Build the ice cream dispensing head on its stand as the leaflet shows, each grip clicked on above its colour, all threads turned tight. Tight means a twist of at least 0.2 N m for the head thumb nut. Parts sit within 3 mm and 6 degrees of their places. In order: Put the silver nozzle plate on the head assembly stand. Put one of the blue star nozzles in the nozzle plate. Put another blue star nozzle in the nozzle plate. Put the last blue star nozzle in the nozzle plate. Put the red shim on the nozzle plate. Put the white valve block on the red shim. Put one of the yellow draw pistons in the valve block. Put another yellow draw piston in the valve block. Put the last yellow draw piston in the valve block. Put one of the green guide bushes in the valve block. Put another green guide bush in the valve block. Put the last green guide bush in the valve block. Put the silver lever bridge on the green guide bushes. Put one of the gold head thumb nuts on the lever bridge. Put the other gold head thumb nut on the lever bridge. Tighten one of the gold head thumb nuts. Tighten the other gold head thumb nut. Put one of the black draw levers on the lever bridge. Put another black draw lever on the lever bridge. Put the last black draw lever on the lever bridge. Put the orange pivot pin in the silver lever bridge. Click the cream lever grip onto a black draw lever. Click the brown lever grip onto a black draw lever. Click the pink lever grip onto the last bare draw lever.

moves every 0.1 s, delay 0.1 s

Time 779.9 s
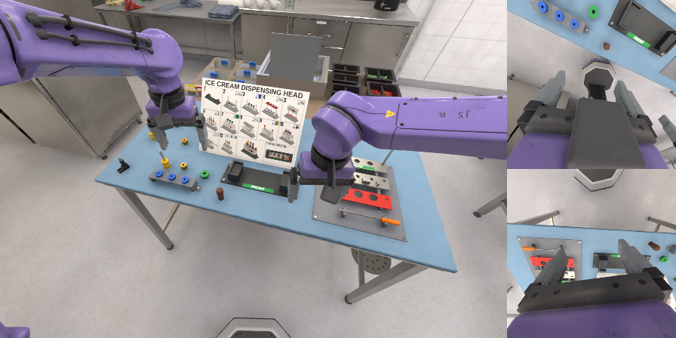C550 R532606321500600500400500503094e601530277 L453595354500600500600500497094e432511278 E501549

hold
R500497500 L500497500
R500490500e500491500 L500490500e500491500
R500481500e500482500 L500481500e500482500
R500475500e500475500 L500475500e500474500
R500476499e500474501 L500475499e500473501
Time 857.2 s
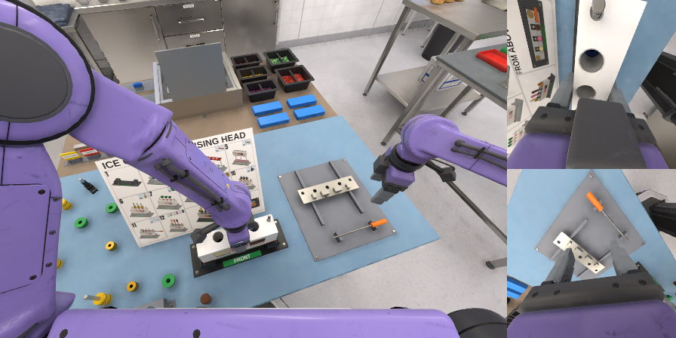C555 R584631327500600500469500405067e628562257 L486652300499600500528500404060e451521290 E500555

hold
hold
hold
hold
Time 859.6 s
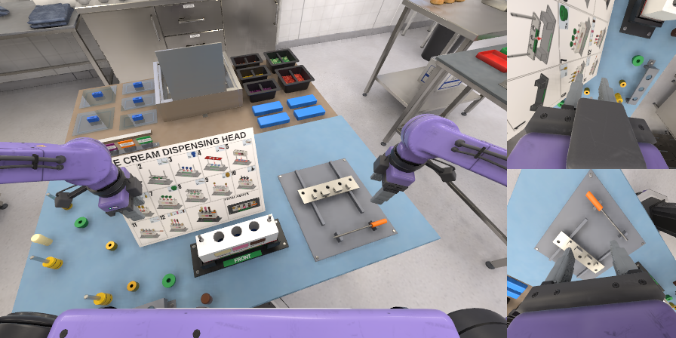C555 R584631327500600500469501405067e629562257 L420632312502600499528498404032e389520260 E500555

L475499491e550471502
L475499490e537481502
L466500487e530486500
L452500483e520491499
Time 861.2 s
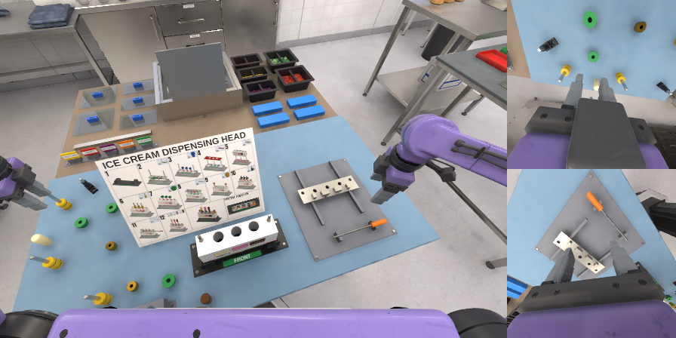C555 R584631327500600501469501405067e628562257 L351632322500600499528499404032e391522270 E500555

L453515535
L462526529
L474534519
L485535510
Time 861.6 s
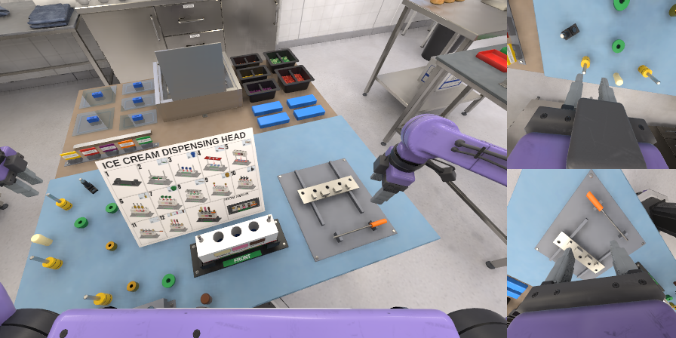C555 R584631327500600501469501405067e628562257 L336638334500600499528499404032e383538278 E500555

L493526504
L498515501
hold
hold
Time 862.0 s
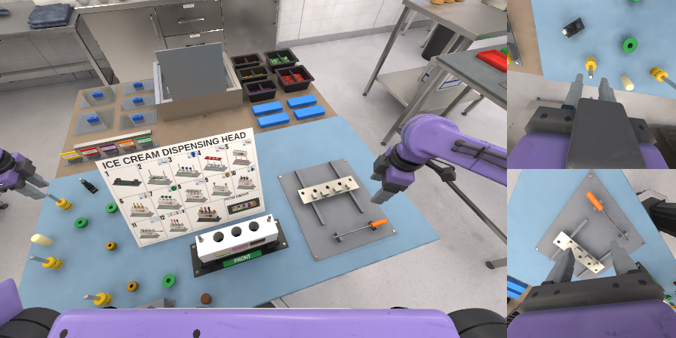C555 R584631327500600500469500405067e628562257 L333646335500600499528499404032e380547282 E500555

hold
L500509500501500500500
L500517501
L500525500
L499526501
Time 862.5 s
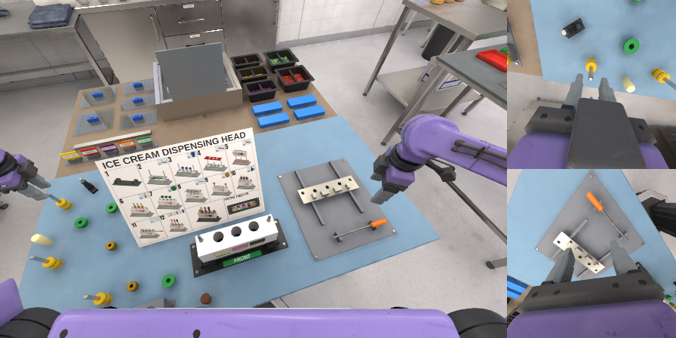C555 R584631327500600500469500405067e628562257 L333648335500600500528500404032e380549282 E500555

L499522501
L500516500
L500509500
hold
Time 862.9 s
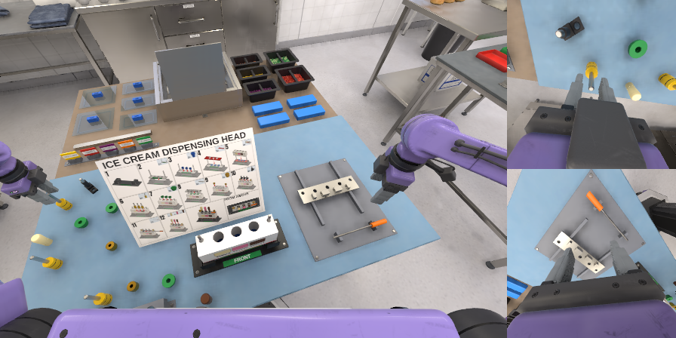C555 R584631327500600500469500405067e628562257 L333656336500600500528500404032e379554284 E500555

hold
hold
L500500500500499500468
hold
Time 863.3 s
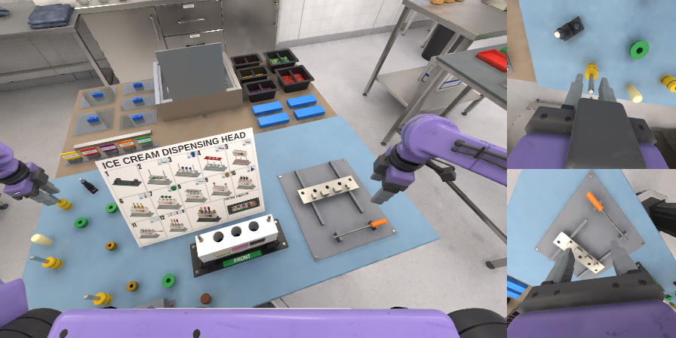C555 R584631327500600500469500405067e628562257 L333657336500600501528501404032e379555284 E500555

hold
hold
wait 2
L501487499
L503474498500501500500
